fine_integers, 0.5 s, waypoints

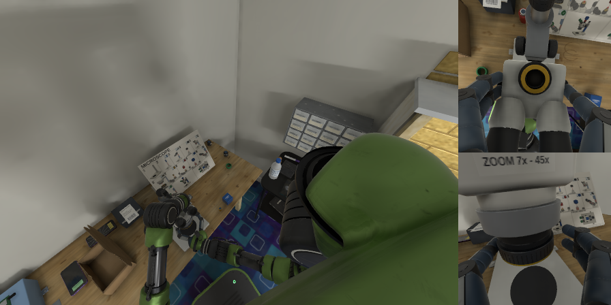R 461 -52 884, 100 1 -1, 1 -100 -1, 89, tips 0 -58 145, 12 49 147, -12 49 147. L 469 -40 1012, 35 9 -93, 26 -97 0, 86, tips 0 50 145, 12 -53 147, -12 -53 147. Base. Camera 97 -47 1707, 55 -40 -73, -59 -81 0
46076,-5213,88437,-22310,-9,-22000,8948,0,-5782,14536,1151,4870,14710,-1152,4880,14714,46871,-4044,101209,-30195,-4033,-5599,8603,0,5002,14503,1152,-5308,14696,-1152,-5312,14691,0,0,0

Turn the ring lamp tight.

43074,-498,88427,-22297,-6,-22006,8513,0,-5070,14501,1152,5098,14715,-1151,5228,14620,46899,-3989,101205,-30185,-4016,-5608,7121,0,2618,14317,1152,-3320,14679,-1151,-3374,14673,-22,-19,-2
